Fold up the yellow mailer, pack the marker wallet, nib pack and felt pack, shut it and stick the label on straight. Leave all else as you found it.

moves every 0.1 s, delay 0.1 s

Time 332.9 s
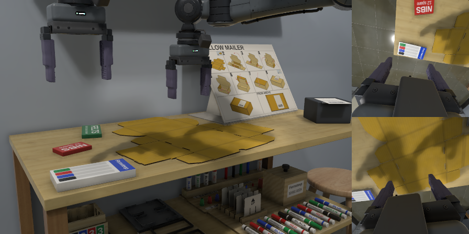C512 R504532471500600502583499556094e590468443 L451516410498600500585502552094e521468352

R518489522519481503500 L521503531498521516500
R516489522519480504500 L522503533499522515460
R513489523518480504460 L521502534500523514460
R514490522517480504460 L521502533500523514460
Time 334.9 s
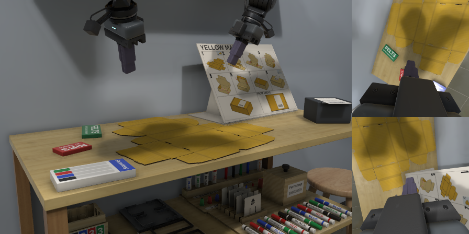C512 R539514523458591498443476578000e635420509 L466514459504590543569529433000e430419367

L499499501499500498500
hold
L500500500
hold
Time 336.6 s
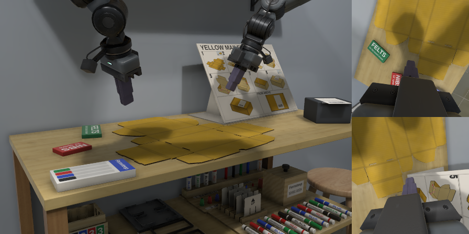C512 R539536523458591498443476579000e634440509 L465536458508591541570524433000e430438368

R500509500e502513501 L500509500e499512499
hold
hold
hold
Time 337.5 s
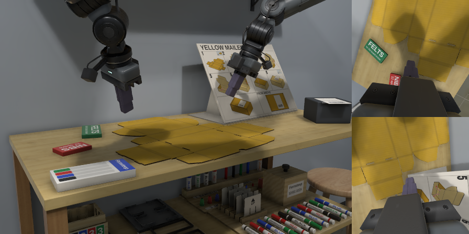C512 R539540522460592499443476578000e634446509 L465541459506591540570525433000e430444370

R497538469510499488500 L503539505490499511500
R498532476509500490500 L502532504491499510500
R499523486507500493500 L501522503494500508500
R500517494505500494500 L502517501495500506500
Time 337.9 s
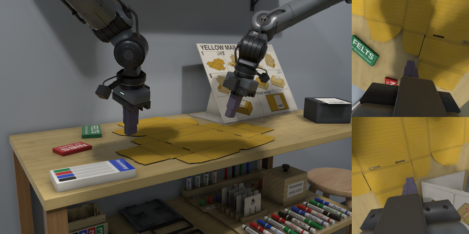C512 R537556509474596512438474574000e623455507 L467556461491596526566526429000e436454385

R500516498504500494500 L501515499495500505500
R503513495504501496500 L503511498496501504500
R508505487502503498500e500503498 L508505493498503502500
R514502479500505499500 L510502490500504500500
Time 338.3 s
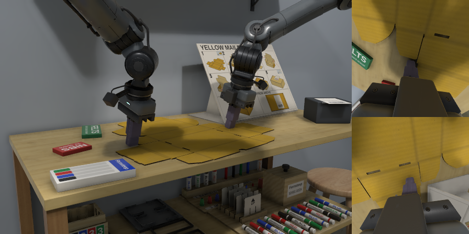C512 R538562508482597519437474573000e617459505 L467563461483597520563526427000e441458392

R515502477500505500500 L509501488500505500500e496497496
R515502477499505500500 L508501488500505500500
R515502477499505499500 L507501490500505500500
R514502478499505499500 L507501490499505500500
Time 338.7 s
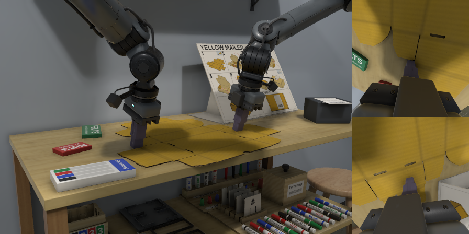C512 R543562499484596521442474577000e621460503 L471563457484596521558526423000e440457390

R513502477499505500500 L507501490499505499500
R511502482500503500500 L506501492500504499500
R506502491500501500500
hold
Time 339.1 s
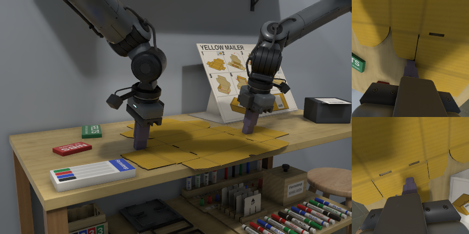C512 R548562490486597522447474581000e625463501 L473563454486597522552526419000e439457388

R501502499
hold
R500497504
R499489514499499500500
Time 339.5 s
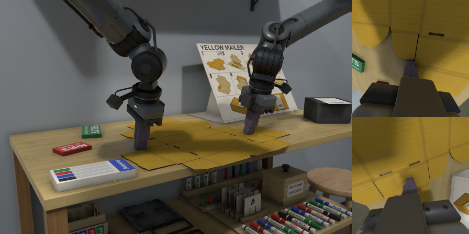C512 R549562490486597522447474581000e625463501 L474563453486597522552526419000e439457388

R496486527499497502500e503485510
R494491537498496502500
R495498538498496502500
R495503532499496501500
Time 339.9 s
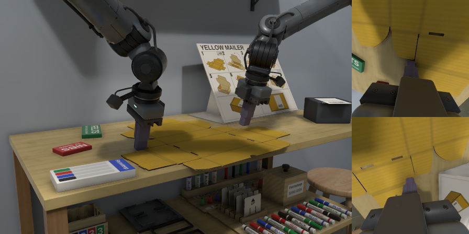C512 R547558503483597519444475579000e626458505 L474563453486597522552526419000e439457388

R497508521501497500500
R498513508502498498500
R502513497502500497500
R504507490501502499500
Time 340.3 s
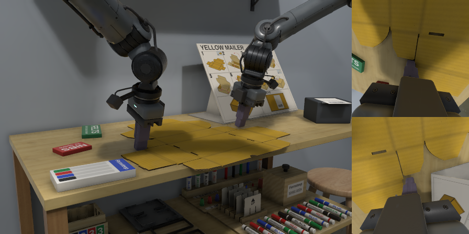C512 R546562510484597519441475577000e624457505 L474563453486597522552526419000e439457388

R506502488501503500500
R508501486500504500500
R509501486499504500500
R509501487499504499500
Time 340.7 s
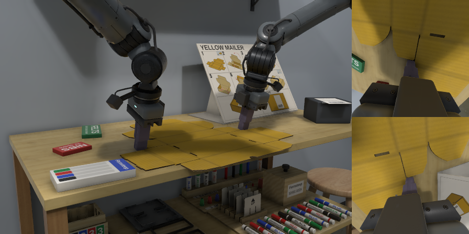C512 R548563505485597521445474579000e625459504 L474563453486597522552526419000e439457388

R507501490500503499500
hold
hold
R501501499
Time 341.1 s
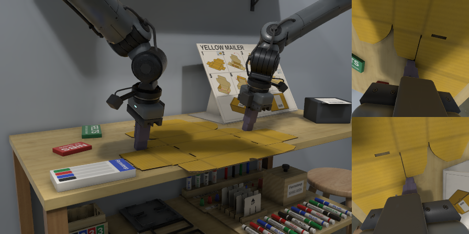C512 R550563502486597522447474581000e627460503 L474563453486597522552526419000e439457388

hold
R502494500496500505500 L500497499502500497500
R504482502490501515500e536479503 L498489499505500491500
R506472502487501521540 L498484500507500487540
R507468498488501524540 L501485498507501485540
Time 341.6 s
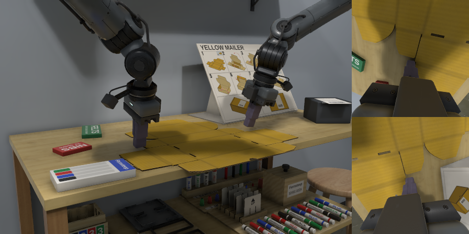C512 R552558503472595512452475584000e634456504 L473560453495596527555525420000e436454384

R508472484493502522540 L508490492505502484540
R509482466499503517540 L515495487503502484540
R509490456504504513540 L518498485502503484540
R509493454506506510540 L519499485501504484540
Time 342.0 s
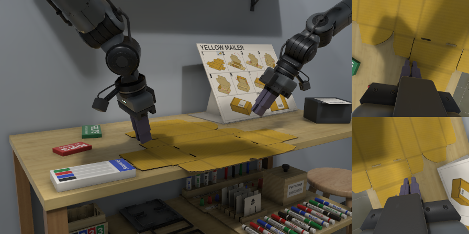C512 R555548493446584507463469587014e655448498 L478556449518593533557517420015e432450372

R510493455506506509538 L520499484500504484540
R511493455507506510500 L519499485501503485534e499498491
R511494455507506510500 L516502487501503487500
R510494454506506509500e502526475 L512507490500502490500
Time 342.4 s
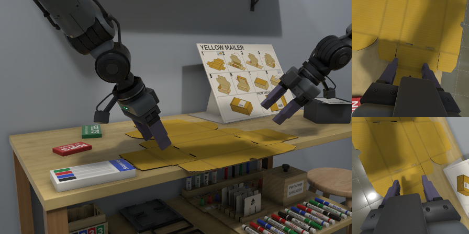C512 R560545472436574520476456586060e663452488 L486556442541585532555504417070e432449367

R507496455509504508500 L507511494500501494500
R504501456514501506500 L503514498
R500508455518497504500 L501512499
R494513456522494501500
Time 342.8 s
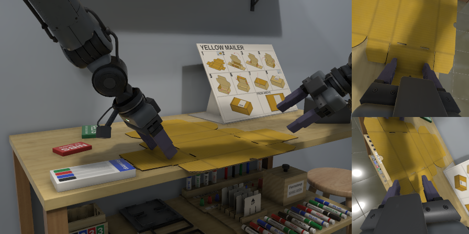C512 R563545452430563533483440578060e662466475 L489561440548582531554500416070e433452367

R490516459524492499500
R488518460525492498500e484530442
R485521473520493498500e487521448
R481524492512496499500
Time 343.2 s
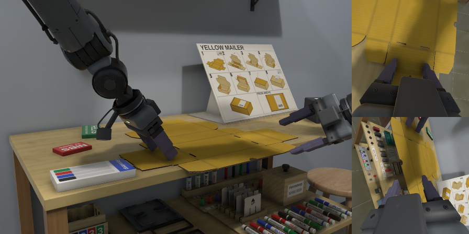C512 R558552434426550545475417550060e654482452 L489561440548582532554500416070e434452367

R478521512506498500500
R481514519
R485508520
R486503521
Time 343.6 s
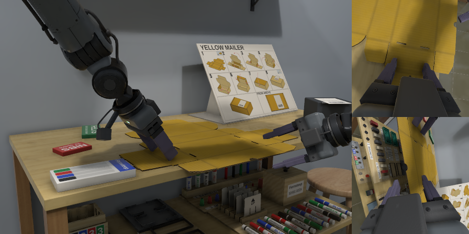C512 R549560438425546547473413542060e647487446 L489561440548582532554500416070e434452367

R490499517500500499460
R496496507500500499460
R499495501500500500460
R501495500
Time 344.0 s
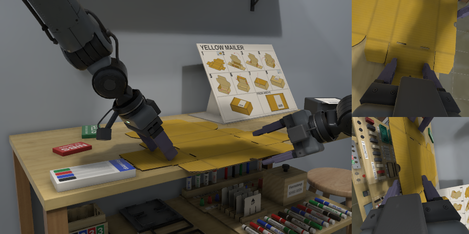C512 R546559444425547547473414542060e646487450 L489561440548582532554500416070e434452367

R501495501500500500460
R500495501500500500460
R499496501500500500471
hold
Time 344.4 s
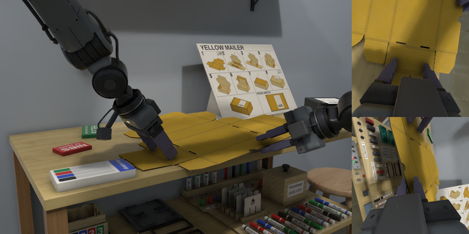C512 R546557444425547547472414542020e647487450 L489561440548582532554500416070e434452367

hold
hold
hold
hold
hold
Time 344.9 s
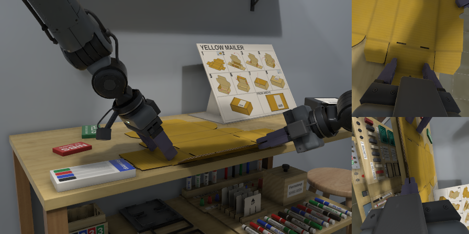C512 R546557444425546547473413542002e647487450 L489561440548582532554500416070e434452367

hold
hold
R502500499
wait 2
R501498501494500497500 L495483506509508498465
R500496502488500493500 L491464512518516497500
R498495503486500491500e507491522 L485462517522518498500
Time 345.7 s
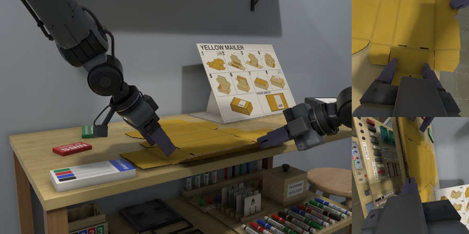C512 R546556444426551545470417546002e648486451 L488556442553578535547507412070e433451366

R497495504486500491500 L483470518523517499500
R498496504486500492500 L480478519523517501500
R498496503488500492500 L479483520523516503500
R499498502492500495500 L477487520523516503500
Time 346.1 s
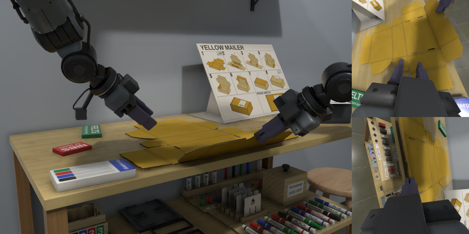C512 R545554446434568533461432562002e650482460 L480543450563564544522539411035e430445364

R500500501 L477489520523516503500
R501498500497500503500 L478491521524515504500
R502495501495500506500 L480493522524515505500
R504493502495500507500 L482497525524514505500
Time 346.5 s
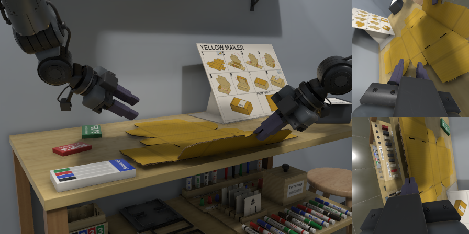C512 R545553446434569529461435565002e652480463 L469539459571551548499570428035e430445370

R503493502494500507500 L483500529524513506500
R503493502494500507500 L486505531524512507500
R503493501495500507500 L488510532524511506500
R502496500496500504500 L491517525520508505500
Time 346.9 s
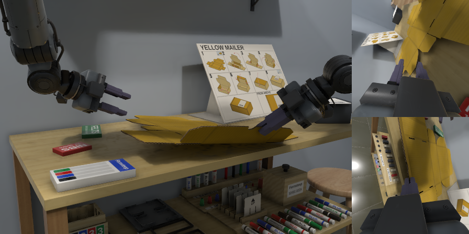C512 R546549447427564524467436570002e656476467 L462539472577539550480590461035e434450383

L493522519514505504500
L496522514510504503500
L506514512
L513507510501500501500
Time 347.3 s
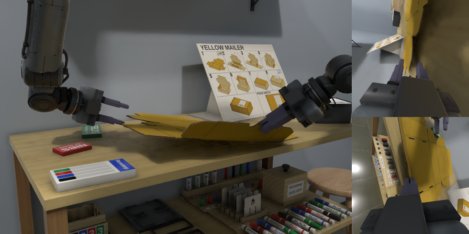C512 R547549447426563524468436570002e657475467 L461548481580532550473595483035e448462400

L513504510
L514504510500499500500
L516504510
L514504508500500500465
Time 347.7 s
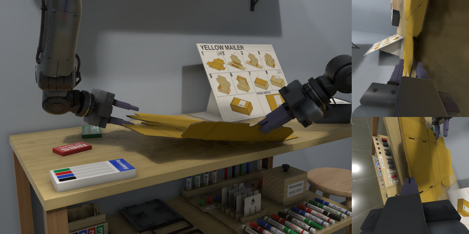C512 R547549447426563524468436570002e657475467 L467550485580532551473595483035e451464403

L507501504
L501499501
L499498500
L500498500
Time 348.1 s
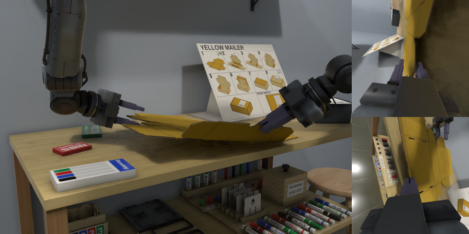C512 R547549447426563524468436570002e657475467 L470550487580532551472595483030e453465404

hold
hold
hold
R499501500 L503490499509502505500
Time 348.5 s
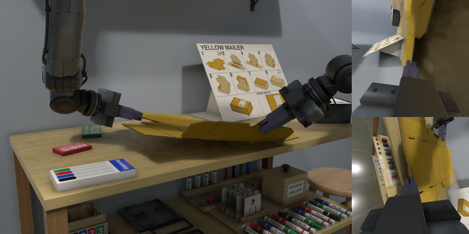C512 R547549447426563524469436570002e657475467 L470549487580532551473595483002e452464403

R499502499499500499500 L505480498518503509500
R496504498501500497500 L504482495521504509500
R496506498502500495500 L504488493522504507500
R497507499503500494500 L506493489523503505500
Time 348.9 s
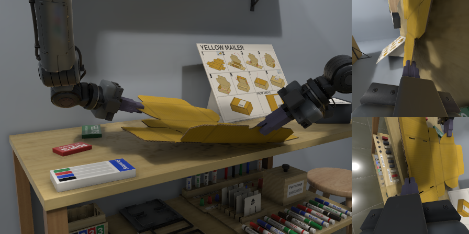C512 R546550447428565525466436569002e656476467 L471543486578528555461592509002e445461397

R497507499504500494500 L506494486524503505500
R496506499504501494500 L506496484524502506500
R495506500504501494500 L507496482523502506500
L510492481522502508500
